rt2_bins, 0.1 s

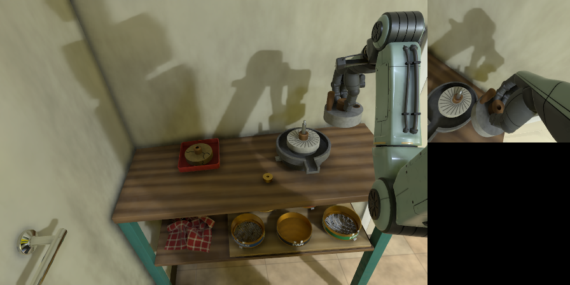R 348 -448 216, 0 0 -100, 61 -79 0, 30, tips 19 31 148, 31 79 150, 8 81 149, -13 51 68. Base. Camera 190 276 647, 55 -56 -62, -78 -61 -14

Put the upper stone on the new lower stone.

0 143 136 133 128 128 127 222 128 128 128 128 128 128 128 128 128 128 128 128 128 128 128
